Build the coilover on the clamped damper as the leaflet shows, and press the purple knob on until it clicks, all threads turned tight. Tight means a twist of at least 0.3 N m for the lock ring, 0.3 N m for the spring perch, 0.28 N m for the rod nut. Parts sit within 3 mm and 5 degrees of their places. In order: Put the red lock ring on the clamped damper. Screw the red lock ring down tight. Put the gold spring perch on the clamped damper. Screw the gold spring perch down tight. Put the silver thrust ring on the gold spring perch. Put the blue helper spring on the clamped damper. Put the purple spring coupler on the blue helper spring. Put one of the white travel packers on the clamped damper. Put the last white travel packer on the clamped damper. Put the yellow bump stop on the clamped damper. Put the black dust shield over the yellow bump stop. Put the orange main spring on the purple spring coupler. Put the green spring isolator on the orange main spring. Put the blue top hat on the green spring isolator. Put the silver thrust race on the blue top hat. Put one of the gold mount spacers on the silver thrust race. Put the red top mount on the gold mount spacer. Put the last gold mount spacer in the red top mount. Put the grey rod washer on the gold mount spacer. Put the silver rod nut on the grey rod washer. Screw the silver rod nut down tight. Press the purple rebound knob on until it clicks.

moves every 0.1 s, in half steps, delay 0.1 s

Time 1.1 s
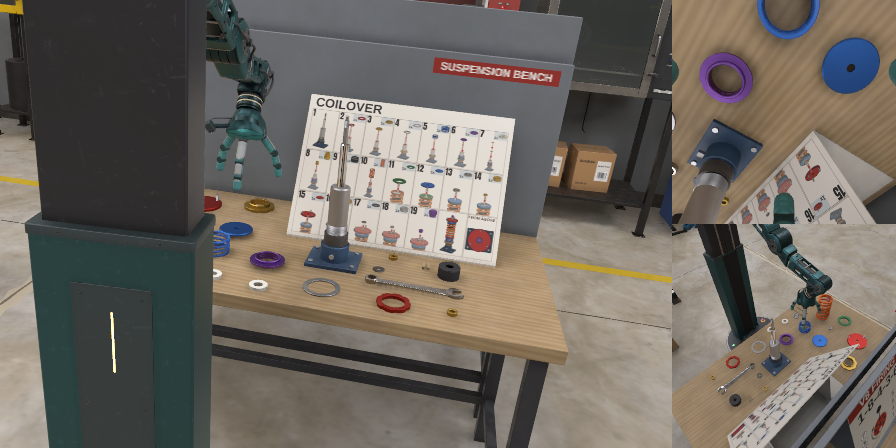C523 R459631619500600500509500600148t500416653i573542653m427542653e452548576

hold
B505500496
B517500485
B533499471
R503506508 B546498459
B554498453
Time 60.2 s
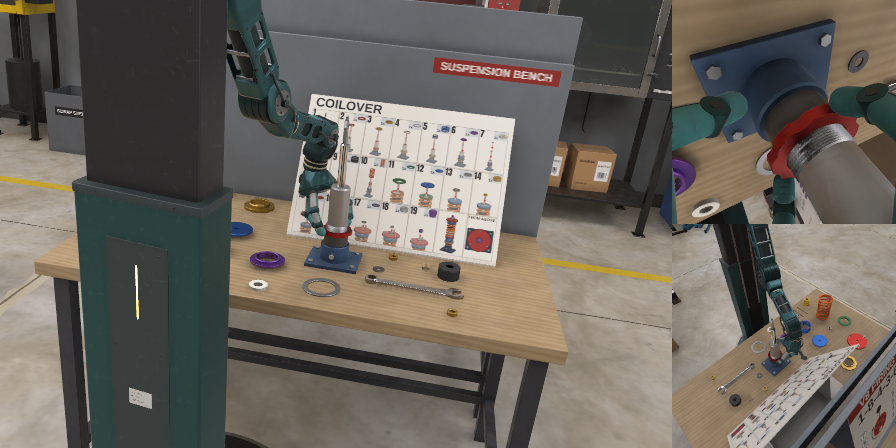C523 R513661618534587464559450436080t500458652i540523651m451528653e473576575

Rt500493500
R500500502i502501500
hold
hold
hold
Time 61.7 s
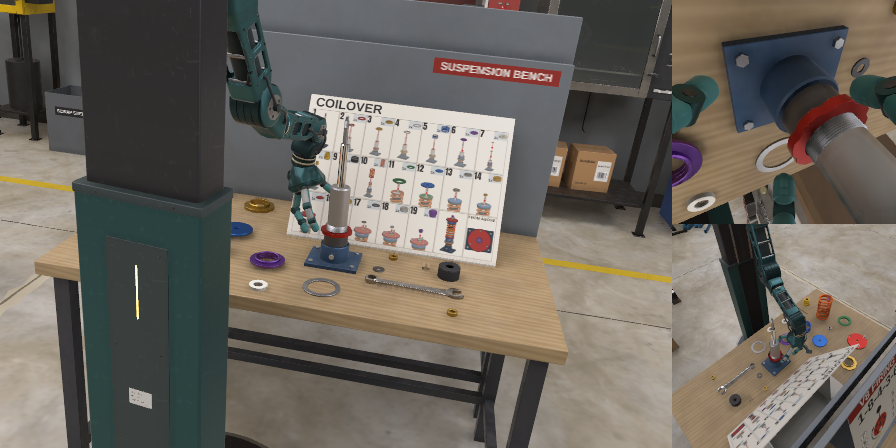C523 R505659620540586469567450445098t500443653i550529653m450529653e468578572

R427450485501460490500t500499500i501501500m499501500
R438448476501454488500
R453452482499452486500
R475464506497450484500
R493478532497446484500
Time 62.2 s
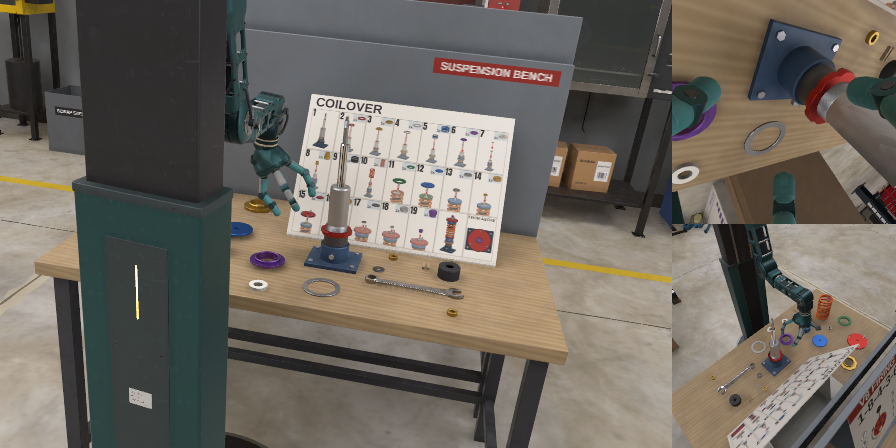C523 R489646619556582487577443472096t500443653i549528653m451528653e457584557

R502490548497444484500
R503494555497444484500
R501492556497444484500
R495492554495442486500
R491492553495442486500
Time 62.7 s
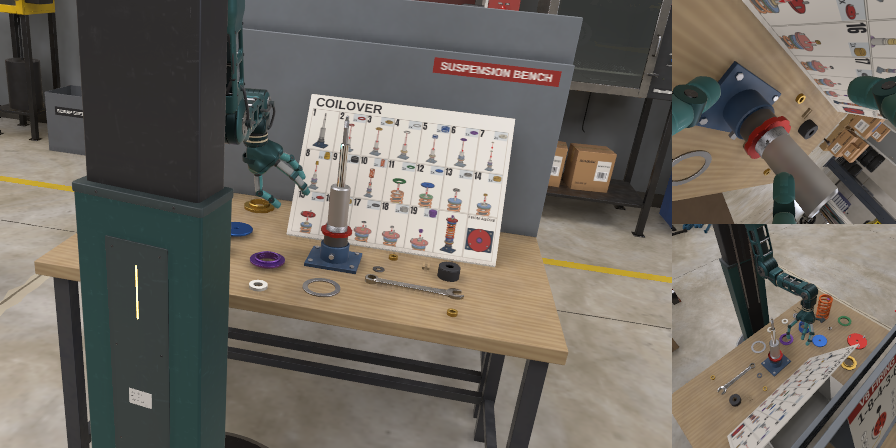C523 R489642632567572518571431512097t500443653i549528653m451528653e455584558

R485494553493444483500
R479496552493444483500
R477496550491444485500
R474496546491444485500
R468498543489442485500
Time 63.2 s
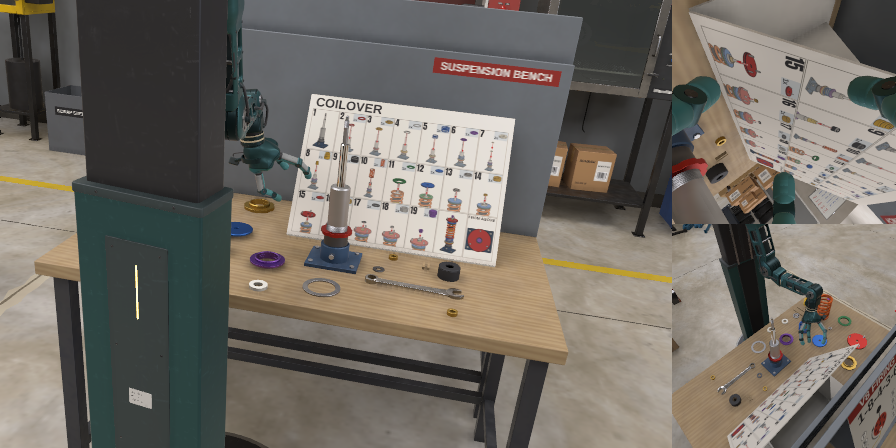C523 R484640646559565548544424548097t500443653i549528653m451528653e454583562

R464500539489442485500
R463500535487444485500
R463502533488444483500
R459504528488444483500
R458506522485446485500
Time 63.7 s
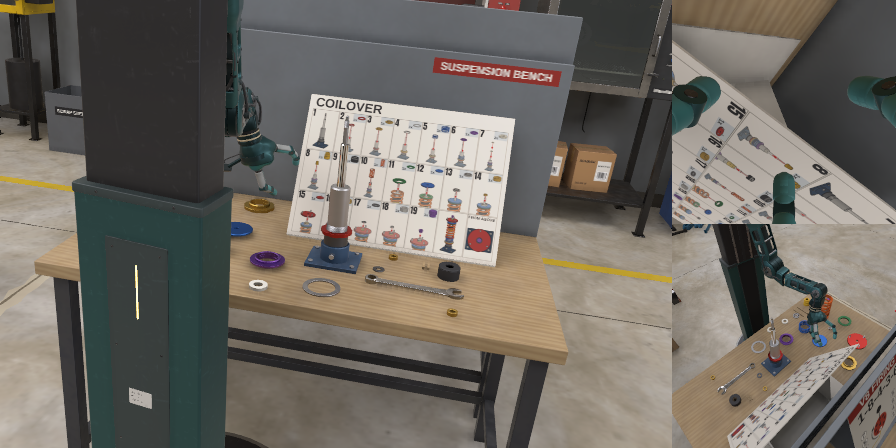C523 R474640657538564567501427569097t500443653i549528653m451528653e453582565

R458506518483446484500
R458508516484446482500
R459510512484446482500
R459510506481446484500
R460510502480446482500
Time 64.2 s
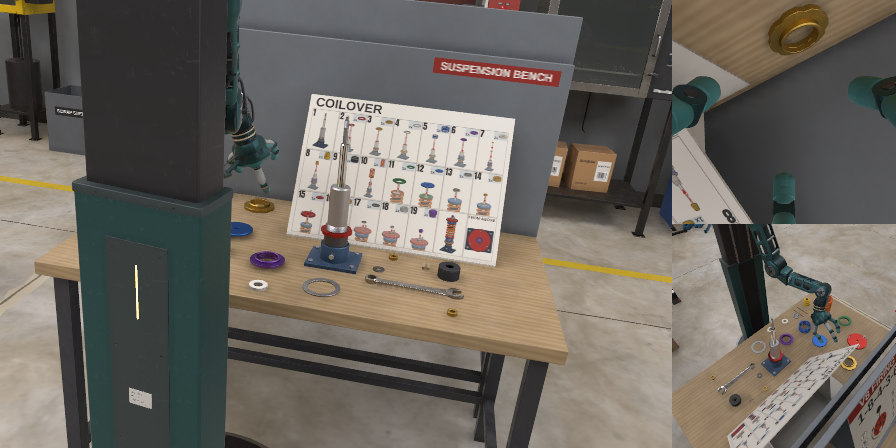C523 R462642662513570570455441567097t500443653i549528653m451528653e451581569

R464512499480448482500
R464512495480448482500
R467512491478448482500
R471512489478448480500
R475512488478448480500
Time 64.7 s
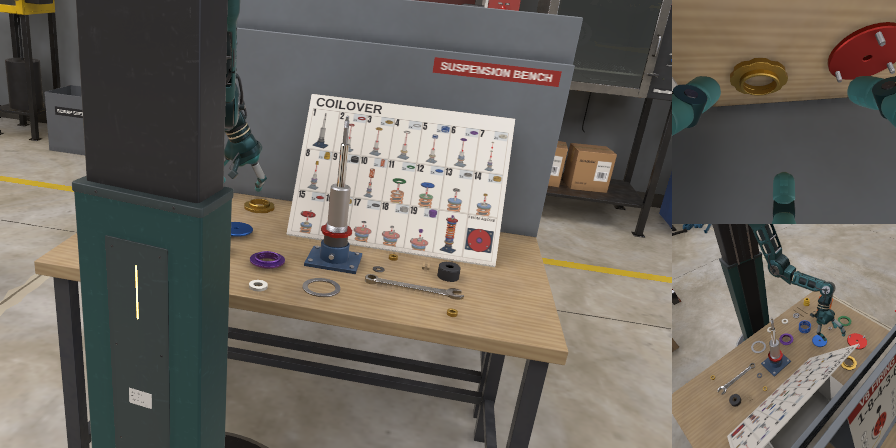C523 R452646661494582557419463545097t500443653i549528653m451528653e449579572

R477512484478450480500
R482510482476450480500
R486508481474450480500
R490506479474452478500
R492504479474452478500
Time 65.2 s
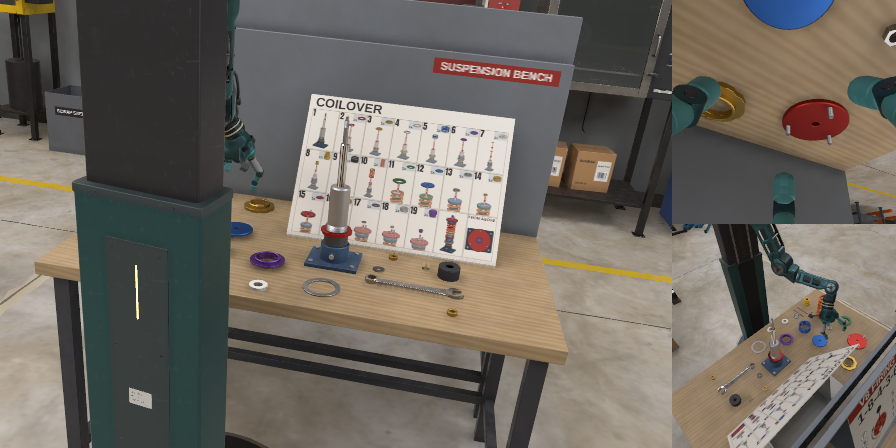C523 R446649656489594532401486507097t500443653i549528653m451528653e447578575

R496502480476454478500
R500500482478460480500
R501500486481470484500
R503500492489480491500
R500500496494490495500
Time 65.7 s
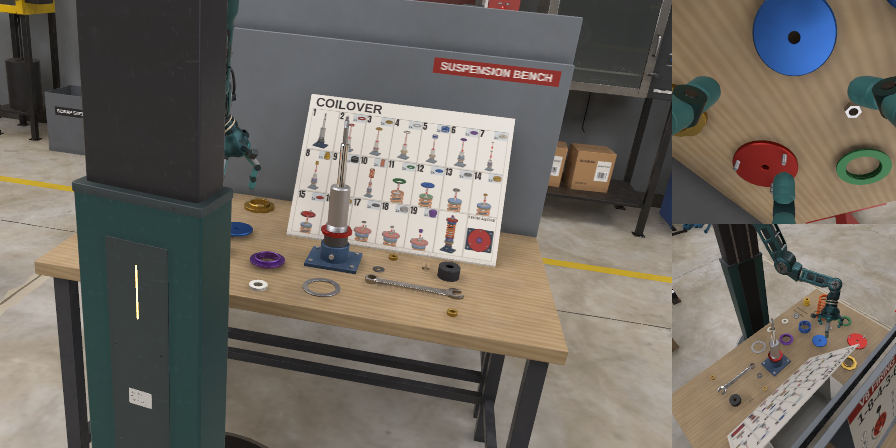C523 R446650651500600509404502471097t500443653i549528653m451528653e444577578

hold
hold
hold
B504500502
B515500508
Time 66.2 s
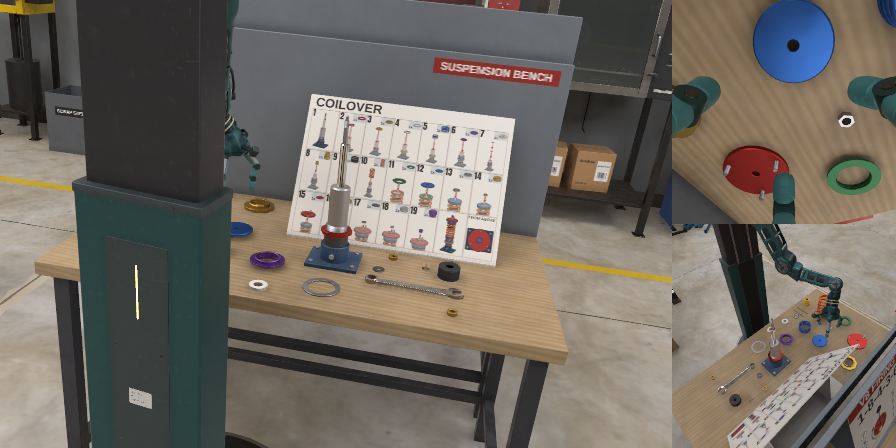C523 R446650650501600507406504466097t500443653i549528653m451528653e444576578

B531500515
B545501520
B554501524
B556501525
B553501524
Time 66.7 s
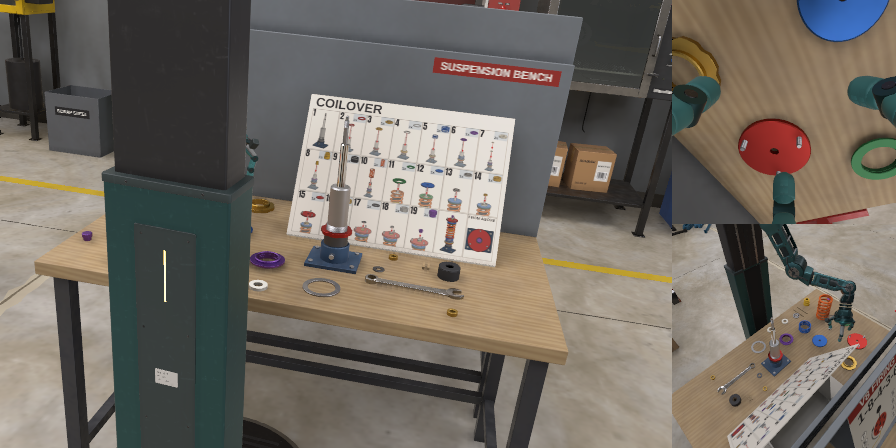C523 R442650670501600507409504460097t500443653i549528653m451528653e445576594

B544501521
B530500514
B513500505
hold
hold
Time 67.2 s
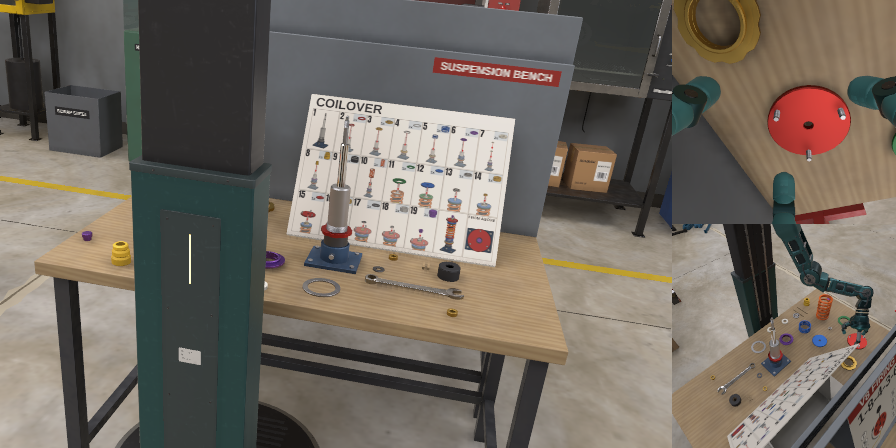C523 R439650686501600506411503455097t500443653i549528653m451528653e446576613

hold
hold
hold
hold
hold
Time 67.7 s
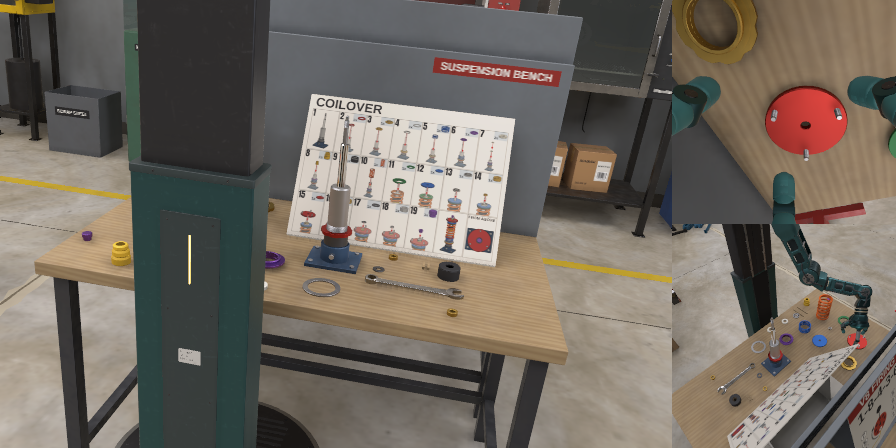C523 R439650685501600507411504455097t500443653i549528653m451528653e446576613

hold
hold
R500510500e500510500
R500526502e500524500
R500538502e500538500
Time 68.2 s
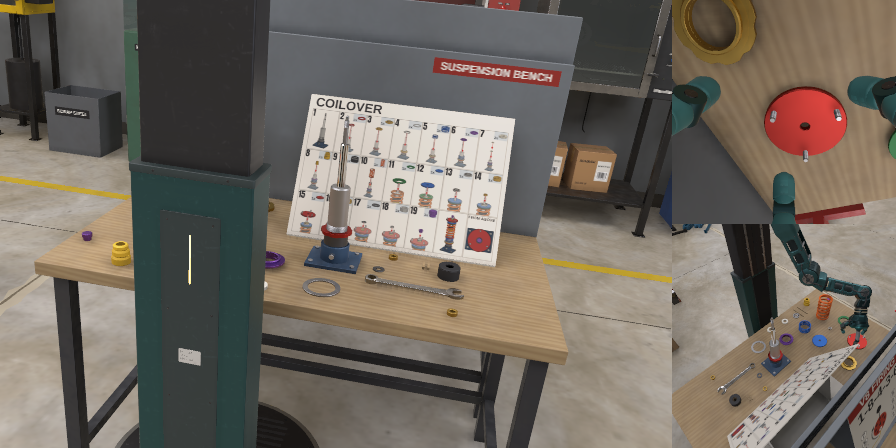C523 R439651684501600507411504455097t500443653i549528653m451528653e446577613

R500540500e500544500
R500532500e500536498
R500516500e500520500
R500504500
hold
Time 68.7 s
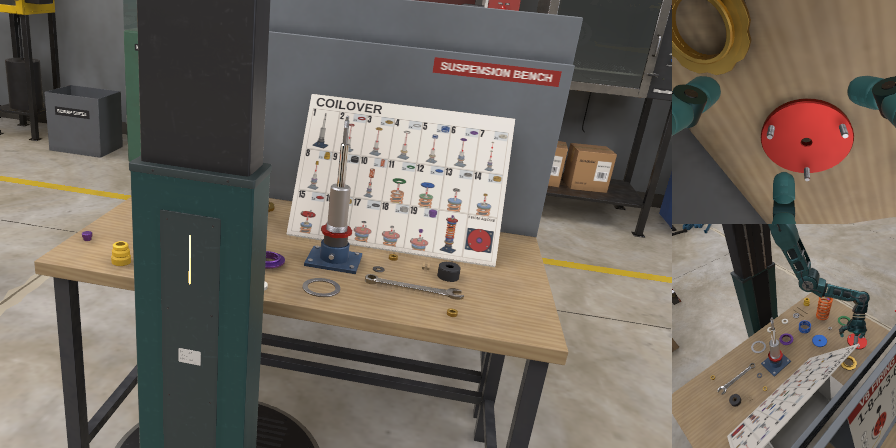C523 R439659685501600507411504455097t500443653i549528653m451528653e446586613

hold
hold
R520500500
R544500500
R574502499
R591502496
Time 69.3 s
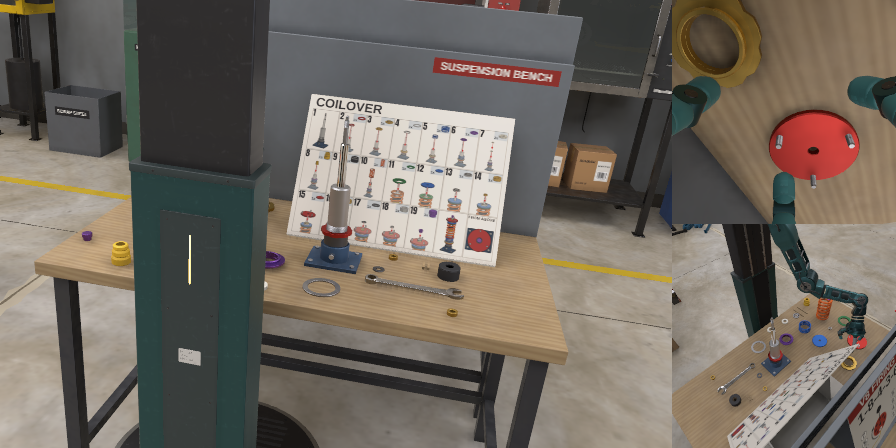C523 R445659685500600507411504455097t500443653i549528653m451528653e448587612

R583500496
R559498495500498500500
R528498499
R508500499
hold
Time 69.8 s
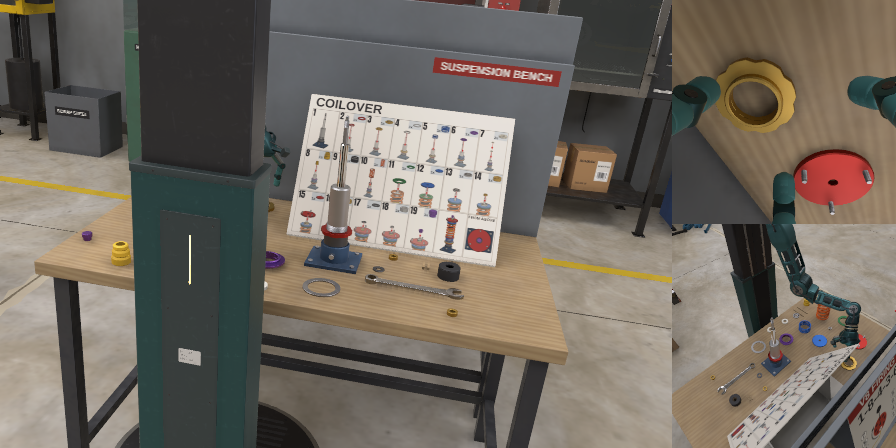C523 R461659684500600507411503454097t500443653i549528653m451528653e455589608

hold
R500512500
R502526500
R502544504
R500556504
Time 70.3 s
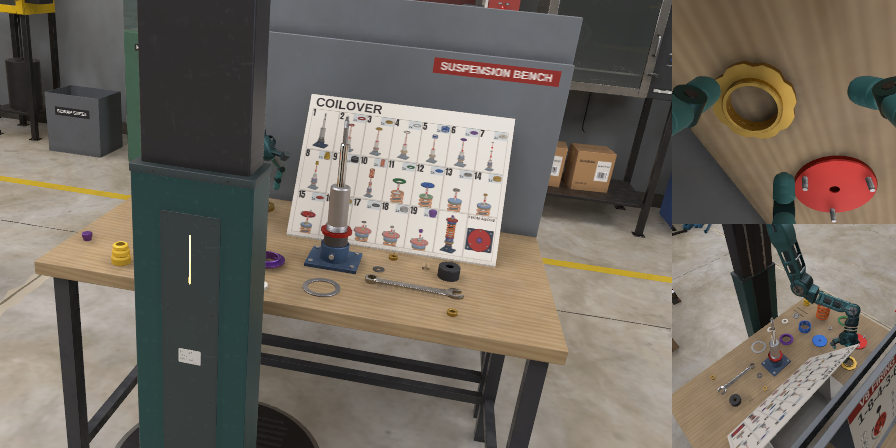C523 R461662684500600507411503454097t500443653i549528653m451528653e455589609

R500558504502502498500
R500552504
R500536502
R500520500
R500508498
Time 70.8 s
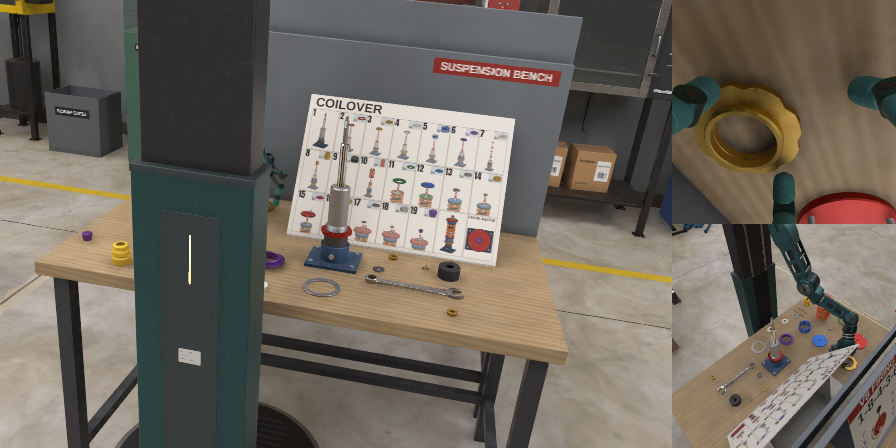C523 R461675685501600507411504455097t500443653i549528653m451528653e454585616

hold
hold
R502502500t500505500i495497500m504498500
R502504500t500511500i491495500m509495500
Rt500511500i490494500m510494500
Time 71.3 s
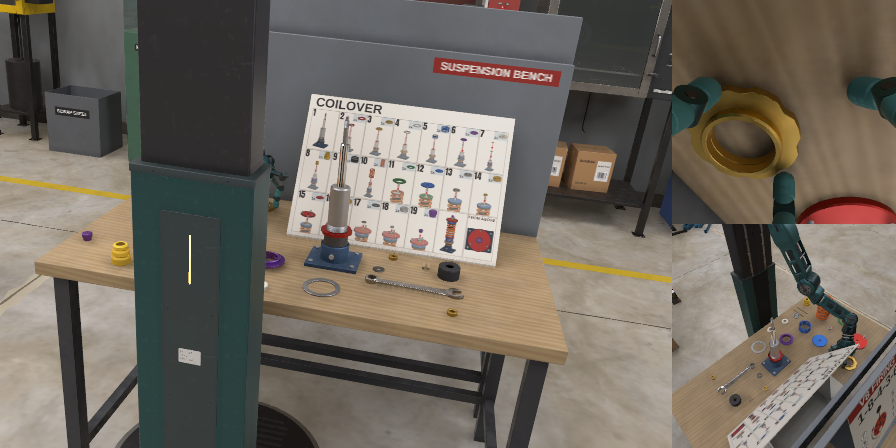C523 R461676685501600508411504455093t500446653i547527653m452528653e453585617

Rt500511500i490494500m510494500
Rt500501500i499500500m501499500
R500502500t500506499i496498499m507496499
Rt500511498i491495498m514492498
Rt500514497i487492496m518490497
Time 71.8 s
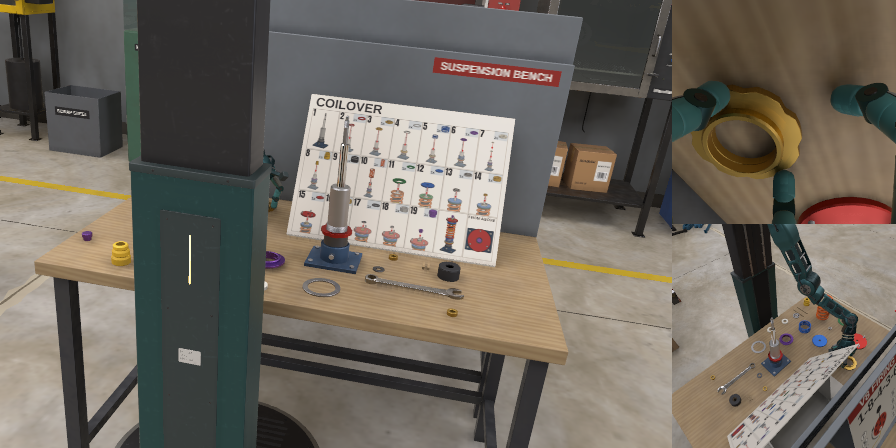C523 R461676685501600508411504455082t500450653i538522652m453527653e453585617

Ri489494497
Ri495497499
R500500500
R500494500498500500500
R500486500
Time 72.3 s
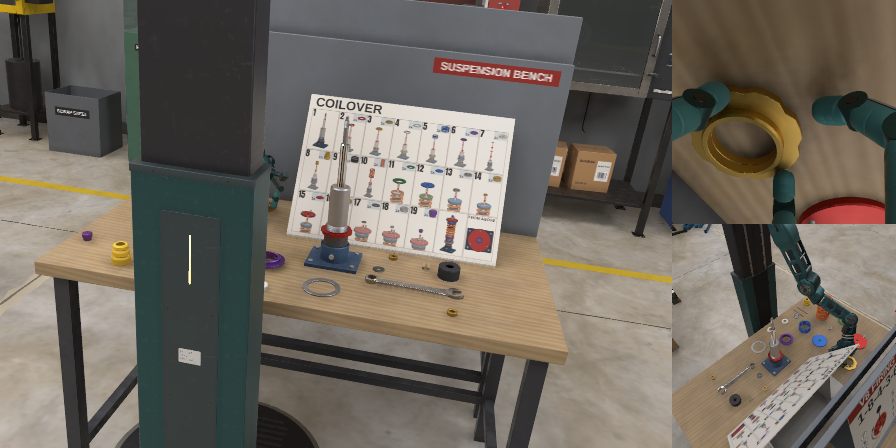C523 R461676685501600508411504455074t500450652i527515650m453527653e454585617

R500468502
R500450500
R500434500
R500428498
R500440500
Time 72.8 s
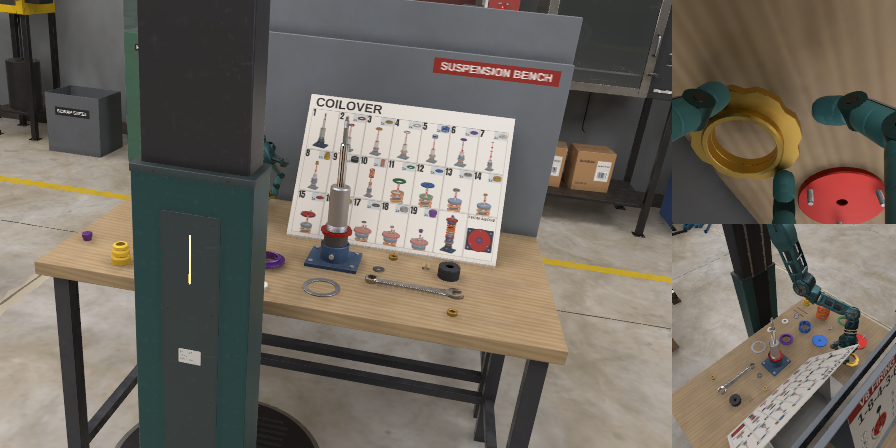C523 R461664685501600507411504455073t500450652i527515650m453527653e454588611

R500460500
R500480500
hold
R500498500
hold
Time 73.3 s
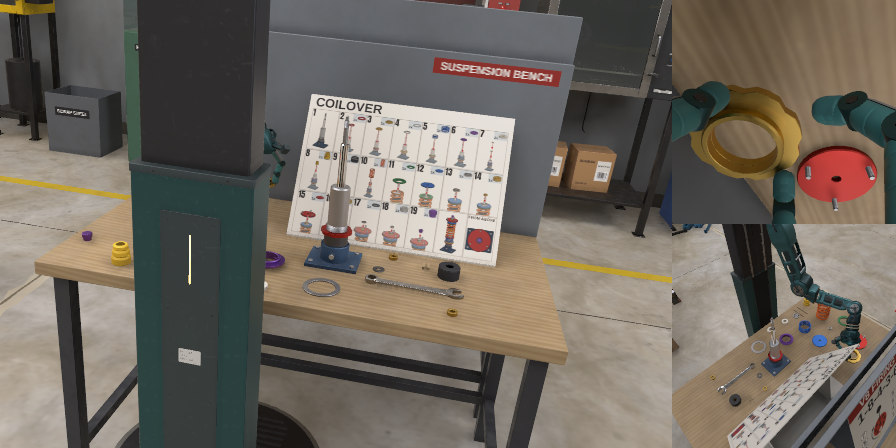C523 R461657685501600507411504455073t500450652i527515650m453527653e455589609

B499500500
B493500500
B481500500
R498498496502500500500 B467500499
B454500499
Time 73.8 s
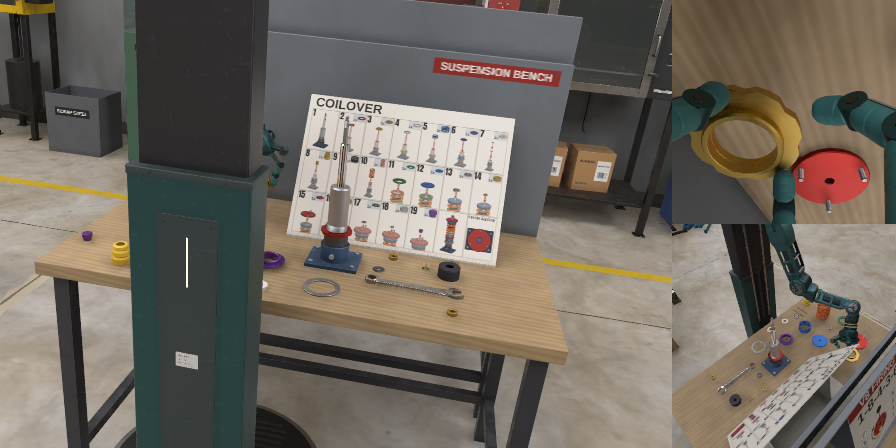C523 R460657681501600506411503455073t500450652i527515650m453527653e454589605

B445500499
B440500499
B438500499
B439500499
B444500499
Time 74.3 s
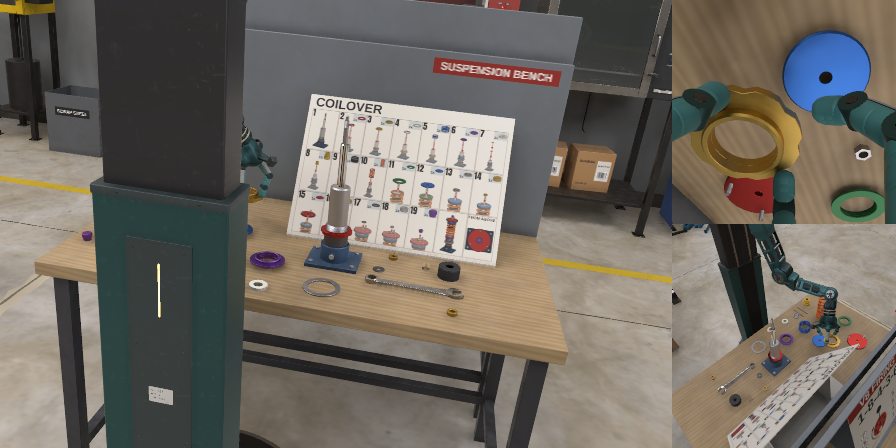C523 R454657650501600507411504455073t500450652i527515650m453527653e449589577

B452500499
B463500499
B476500500
B490500500
hold
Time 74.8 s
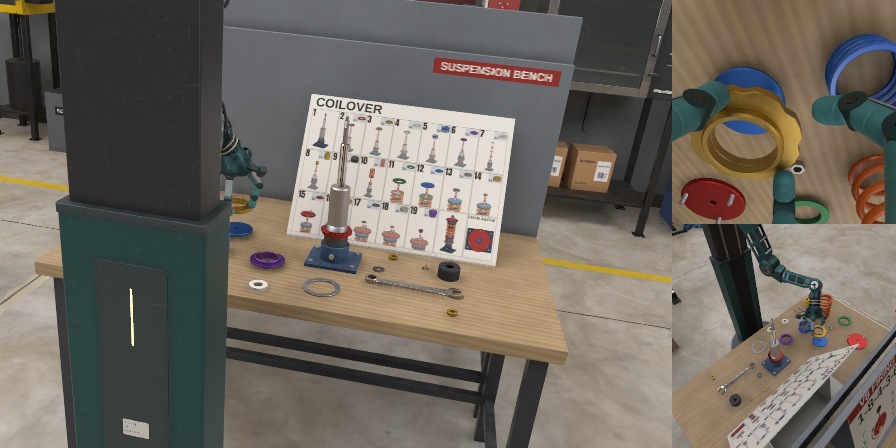C523 R451656629501600508411504455073t500450652i527515650m453527653e445589554

hold
hold
hold
hold
R510482503502502500500
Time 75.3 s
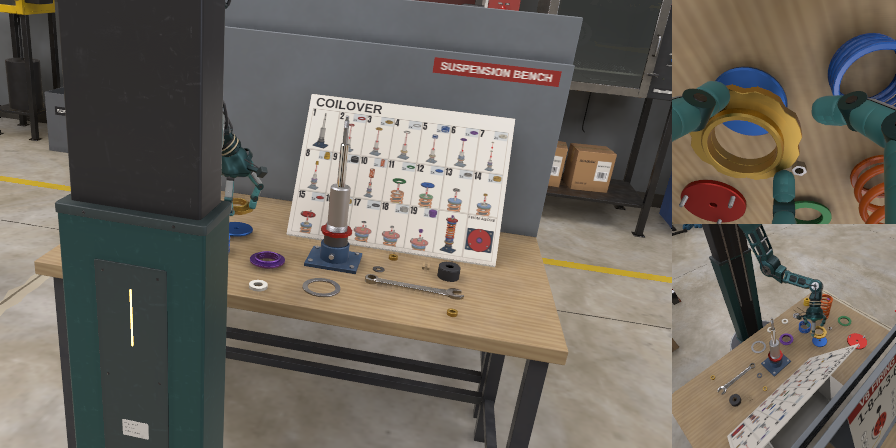C523 R451657630501600507411504455073t500450652i527515650m453527653e445589554

R525466514502504500500
R544442522502508502500
R558422523502510502500
R569406518502512502500
R573398513502512502500
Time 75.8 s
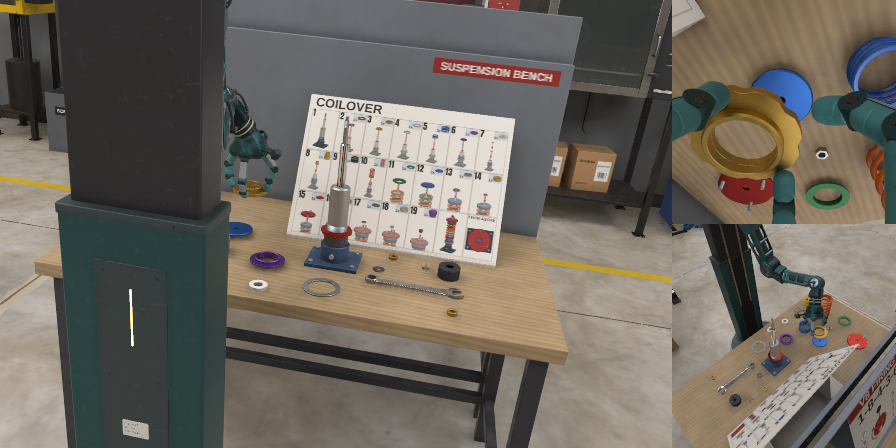C523 R461643635500600509408503461073t500450652i527515650m453527653e447588556

R576396505504510502500
R576398499504508502500
R575400489504506502500
R574400481504506502500
R571402470504504500500
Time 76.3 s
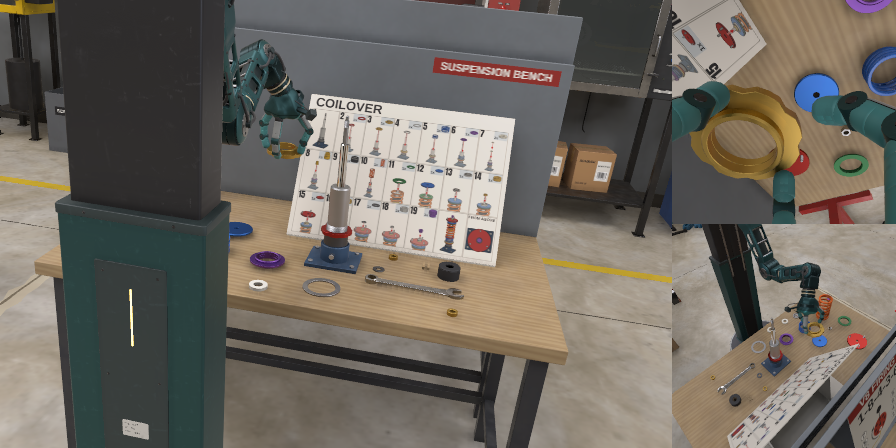C523 R481616634498599512405502468073t500450652i527515650m453527653e455585561

R570400462504502500500
R567404452504502498500
R565406446504500498500
R564414436504500496500
R563424427503498494500
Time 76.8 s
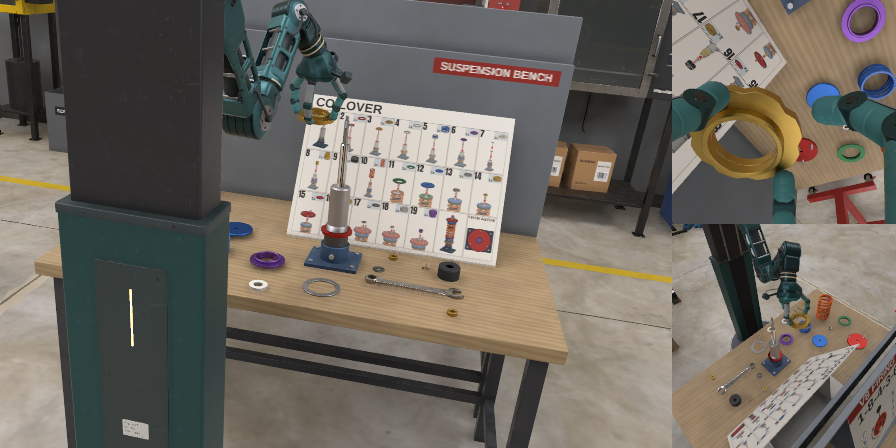C523 R499590622499599517405504470073t500450652i527515650m453527653e465582565

R561444421501496494500
R559462421501496494500
R548480434
R532492455498498496500
R516496477
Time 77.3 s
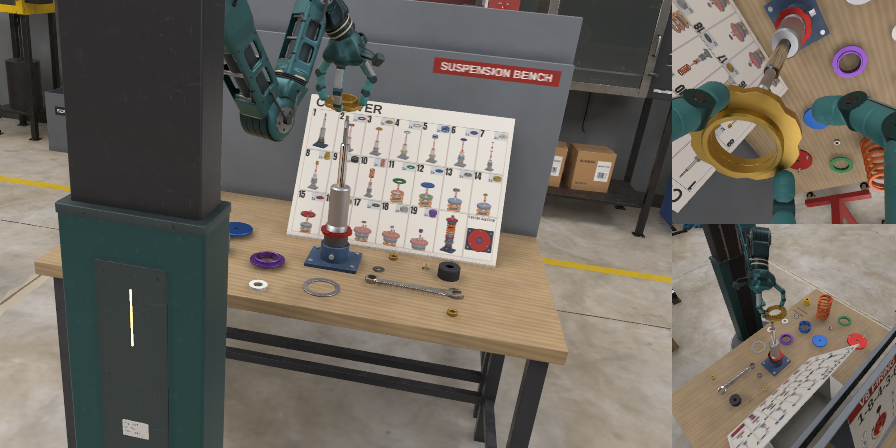C523 R514579603503598518406509468073t500450652i527515650m453527653e476581561

hold
hold
hold
R502508500
R502520500
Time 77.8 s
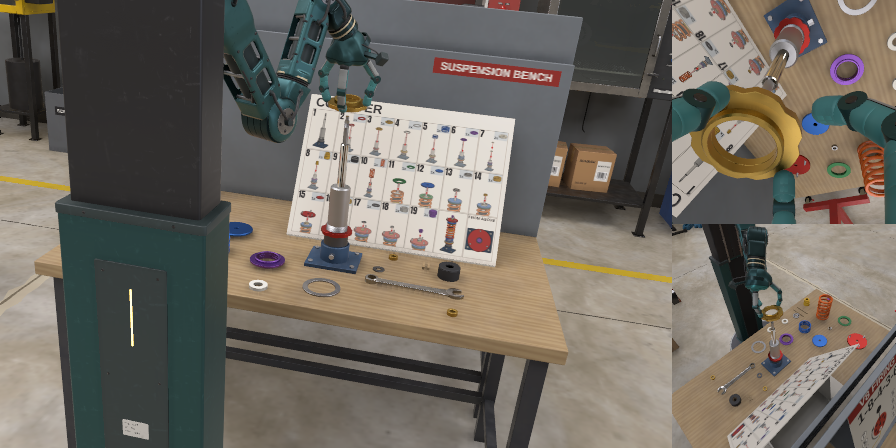C523 R515579602504598518406510467073t500450652i527515650m453527653e477581560

R502544502500502502500
R502566502
R500588502498500500500
R500600500
R498606500500500500500
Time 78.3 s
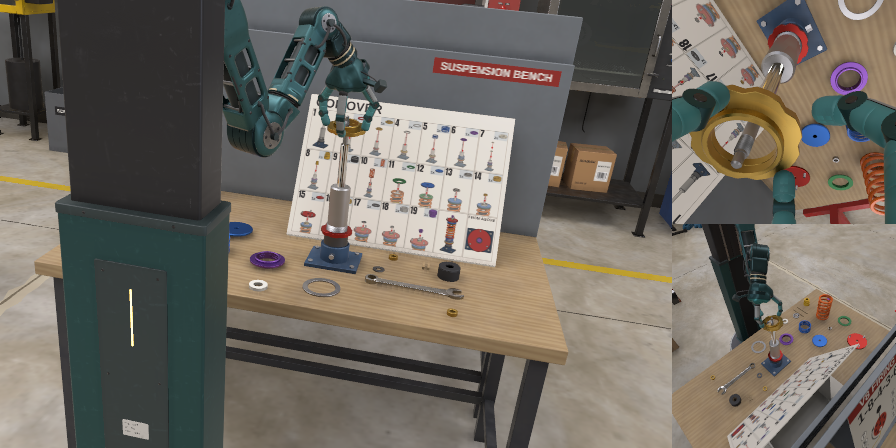C523 R516595602503599516406508468073t500450652i527515650m453527653e472586552

R500606500500500500500
R500602500
R500594500500500500500
R498576500
R498558502
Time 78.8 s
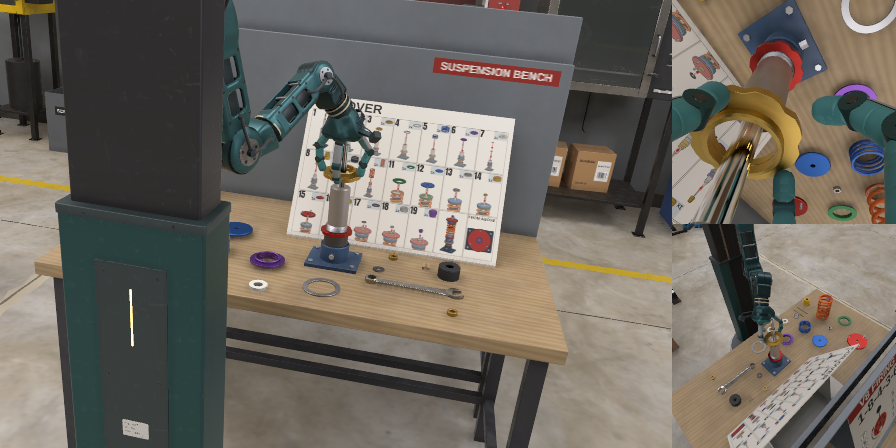C523 R516622602502599515406507468073t500450652i527515650m453527653e462592540

R500542502
R500534500500500498500
R500542500502500498500
R500554500504500498500
R498576500502500500500
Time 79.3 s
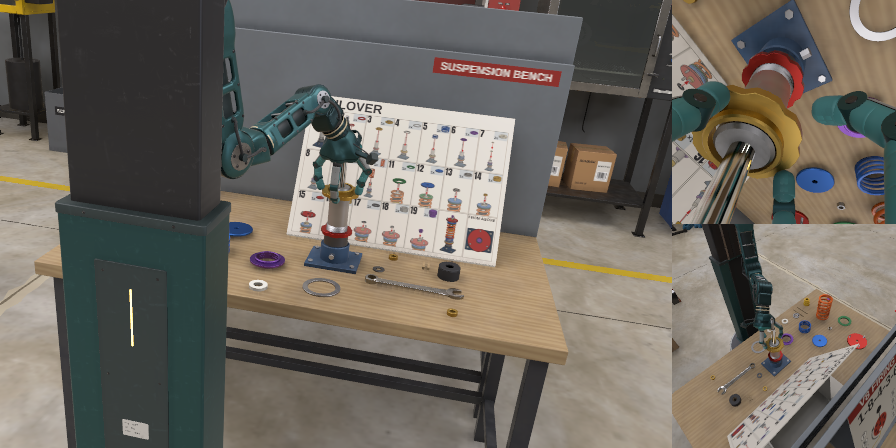C523 R516633602504598518406509468073t500450652i527515650m453527653e459593536

R502582502500500500500
R500572500
R498554498
R500532500
R500516500
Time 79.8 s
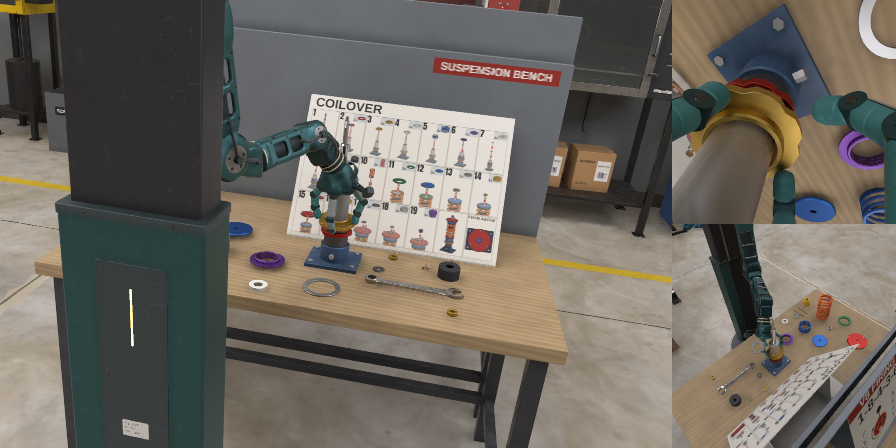C523 R516652602503598519406509468073t500450652i527515650m453527653e457594533

R500506502
hold
hold
Rt500513498i493496498m518490496
Rt500509500i495497499m509495499
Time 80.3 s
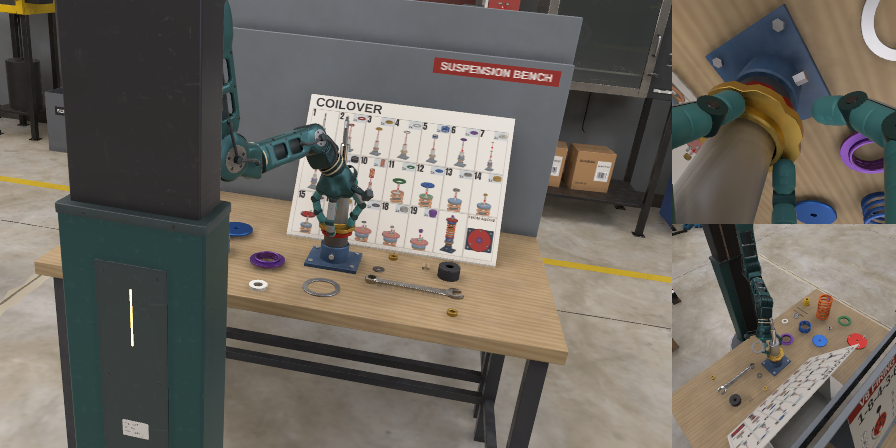C523 R516652602504598519406510468055t500461650i526515650m467519650e457594533

Rt500500501i503502502m501500501
Rt500485502i520512504m487507502
Rt500476501i530517503m479512502
Rt500476500i526515501m477513501
Rt500486500m478512500
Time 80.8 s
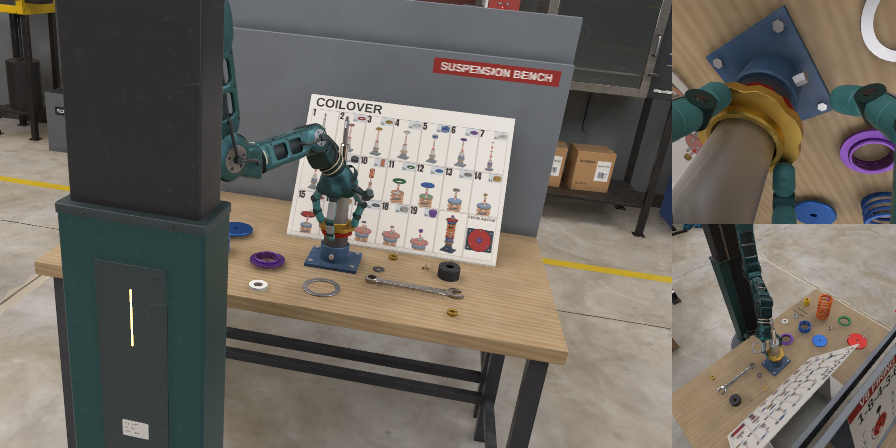C523 R516652602504598519406510468086t500446653i543525653m457525653e457594533

Rm491505499
Rt500499500m499501500
hold
Rt500501500m503498500
hold
hold
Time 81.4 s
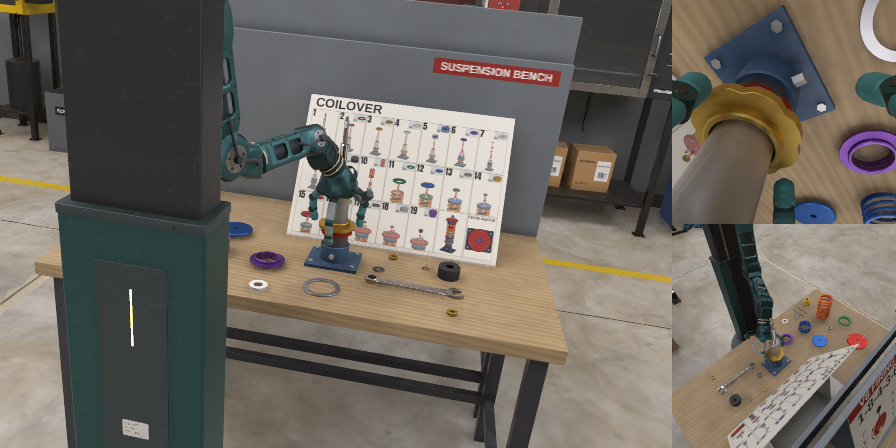C523 R516653602503598519406510468109t500438652i554531652m445532652e457594533

R497498488
R495496471
R494494451500502502500
R498492440499506506500t500498500i502501500m498501500
R515492443499516514500
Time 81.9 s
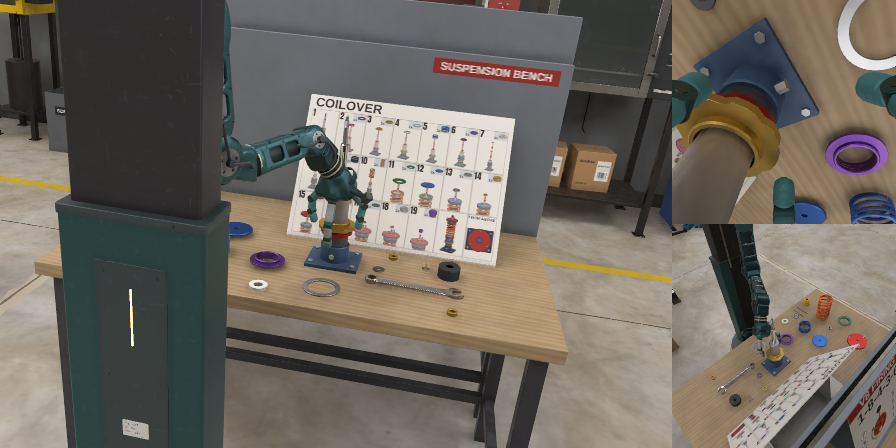C523 R515652595503598519405509469108t500438653i554531652m446531652e455595529

R540492457496526524500
R571488474493540537500
R589482488494548548500
R586480502494550548500
R571488513494546542500
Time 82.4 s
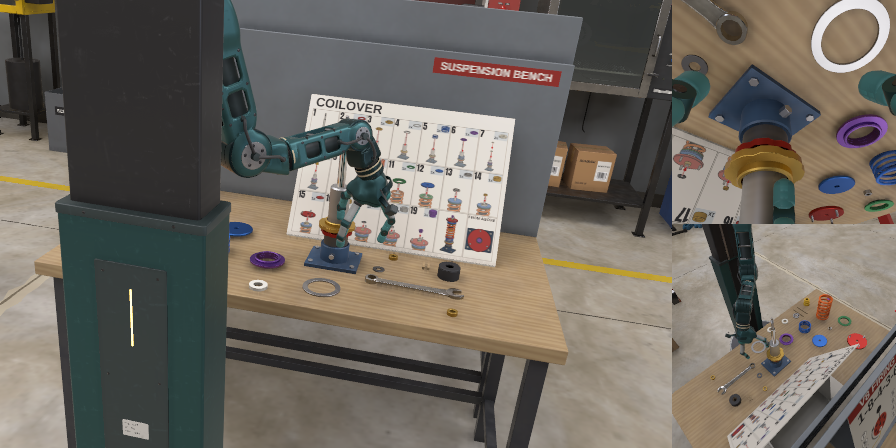C523 R530648587478596519403478501112t500436653i556532652m445532652e467592536

R543506532495538534500
R518522548494534526500
R497530556492530521500
R487532555492526517500
R474528548493520513500
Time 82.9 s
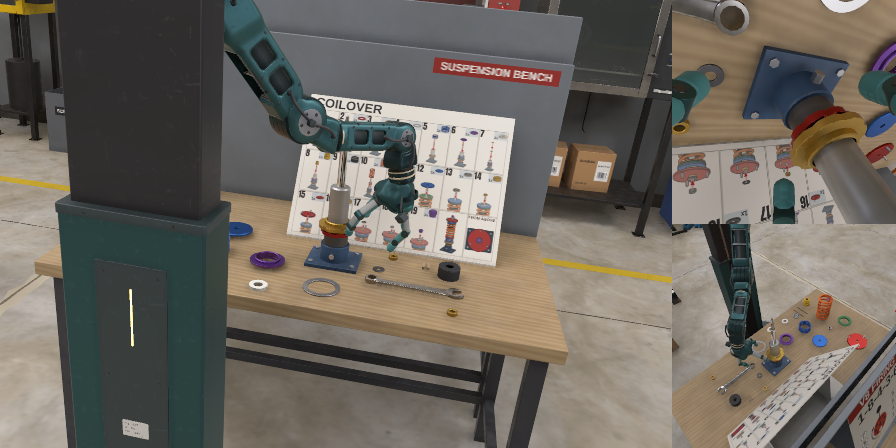C523 R537651596460589524417454531112t500436653i556532652m445532652e492578551

R462524539493516509500
R455520532
R453516528t500504500i497498500m503498500
R462512521500500500500t500510500i493496500m508495500
R475508514t500513500i489494500m511494500
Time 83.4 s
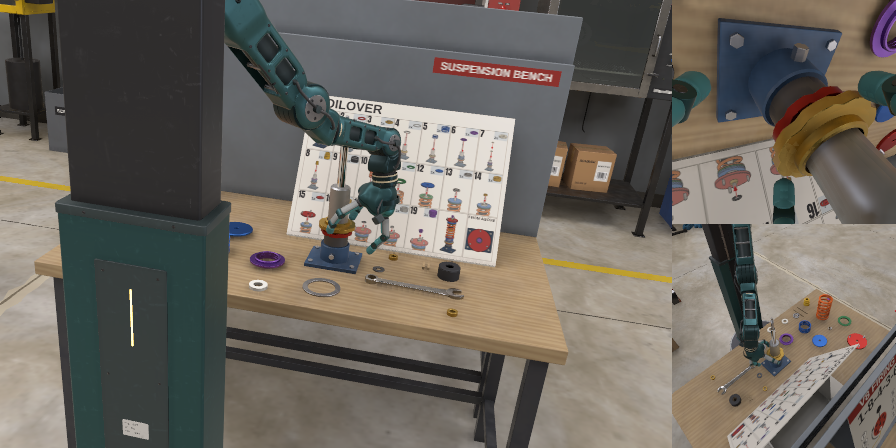C523 R526658607457587525424450542109t500438653i554531652m446531652e493573560

R489504507t500509500i500500501m511494500
Rt500505500i501501501m500500501
Rt500502500
Rt500503500i501500500m498501500
Rt500508500
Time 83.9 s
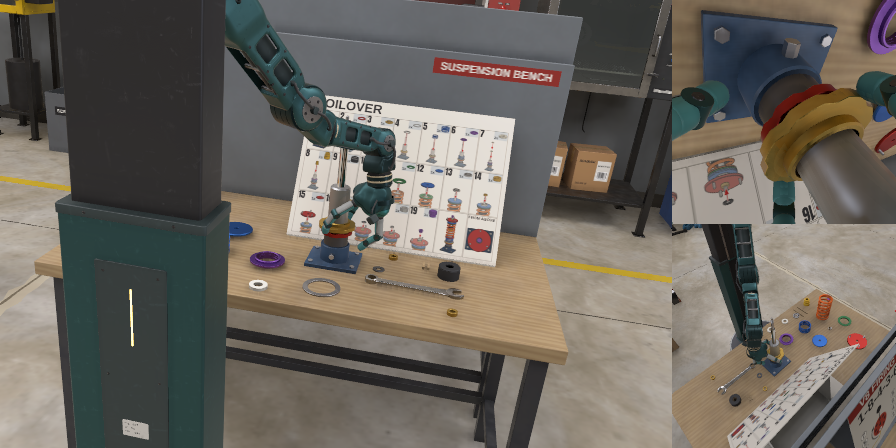C523 R524658608456586525425450542099t500449653i554531653m449530653e491574560

Rt500501500i498499500m503499500
R500500498500502500500t500503499i492495500m509495500
R498500496500512500500t500506499i486492500m515491500
R495500491500528500500t500510498i484491500m517490499
R489500487500554500500
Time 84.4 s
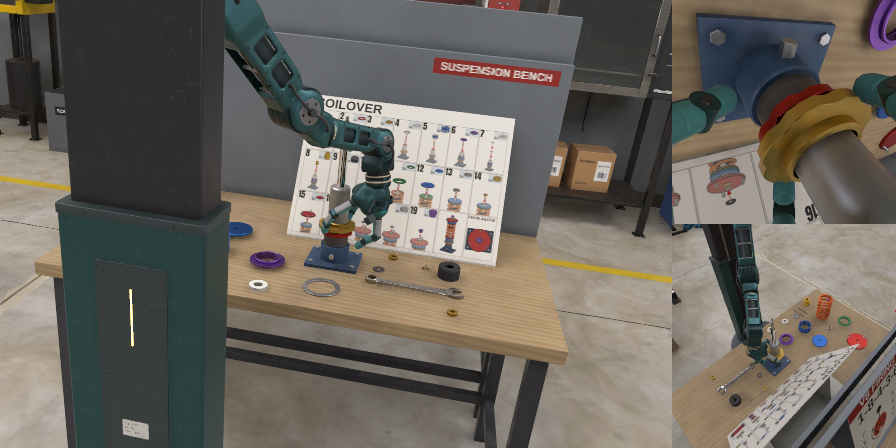C523 R523658608458586528427450547091t500457652i552530653m450529653e490575559

R483500484500576500500
R479500484500590500500t500501500
R475502488500592502500i485491499
R473502491500590502500
R472502495500590502500
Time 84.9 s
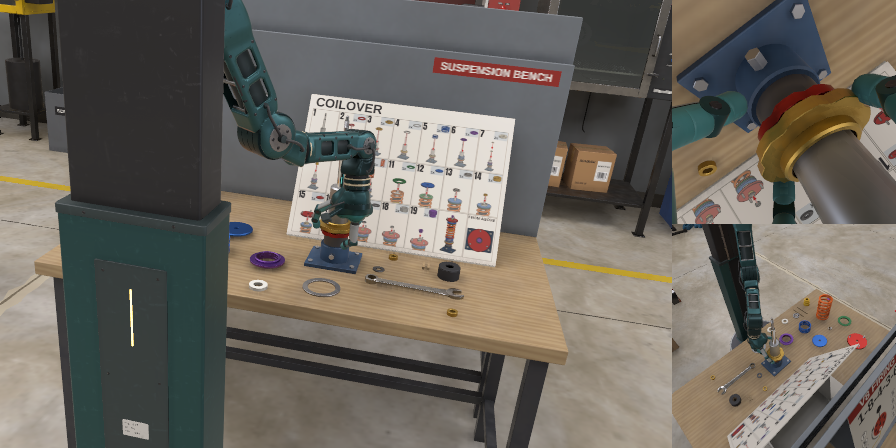C523 R520658605487587549478450584087t500463651i551530653m450529653e477586548

R472500501500592500500
R471500505500592500500
R475500510500590502500
R477500514502590502500
R478500518502592500500
